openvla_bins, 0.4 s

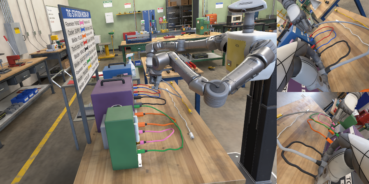R 95 -115 1500, -8 93 35, -4 34 -94, 4, tips 17 36 122, 19 64 122, 7 48 68, -11 47 60. L 108 -21 1243, -8 93 35, 10 36 -93, 4, tips 17 -37 122, 20 -65 122, 7 -49 68, -11 -47 60. Base. Camera 650, -9 -93 -36

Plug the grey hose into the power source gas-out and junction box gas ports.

125 130 129 128 128 127 0 128 128 128 128 128 128 128 128 128 128 128 128 125 130 129 128 128 128 0 128 128 128 128 128 128 128 128 128 128 128 128 128 128 128
